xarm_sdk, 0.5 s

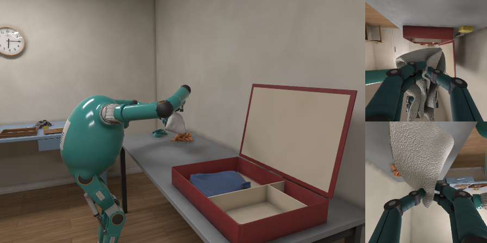R 488 -114 338, 1 76 -65, -100 2 0, 4, tips 0 -7 142, 12 16 146, -12 12 146. L 496 -87 230, -1 -99 -17, 100 -1 2, 0, tips 0 6 142, 12 -7 144, -12 -8 145. Base. Camera -251 -1803 608, 42 89 -18, 90 -43 0
right.set_servo_cartesian([487.6, -114.4, 338.0, 179.8, 49.7, -91.0])
right.set_gripper_position(30)
right.move_thumb(0.0, -7.3, 141.7)
right.move_index(11.5, 16.4, 146.4)
right.move_middle(-11.5, 11.9, 146.2)
left.set_servo_cartesian([495.7, -86.8, 229.6, 174.3, 80.3, 83.6])
left.set_gripper_position(0)
left.move_thumb(0.0, 6.4, 142.2)
left.move_index(11.5, -7.4, 144.3)
left.move_middle(-11.5, -8.1, 144.6)
base.move(0.0, 0.0, 0.0)

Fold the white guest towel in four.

right.set_servo_cartesian([487.9, -116.9, 332.7, 179.8, 49.7, -91.0])
right.set_gripper_position(0)
right.move_thumb(0.0, -2.5, 139.8)
right.move_index(11.5, 6.6, 142.6)
right.move_middle(-11.5, 3.0, 142.3)
left.set_servo_cartesian([495.6, -69.7, 234.3, 175.6, 79.0, 84.9])
left.move_thumb(0.0, -12.5, 131.2)
left.move_index(11.5, 7.2, 137.7)
left.move_middle(-11.5, 7.5, 137.2)
base.move(0.0, 0.1, 0.0)
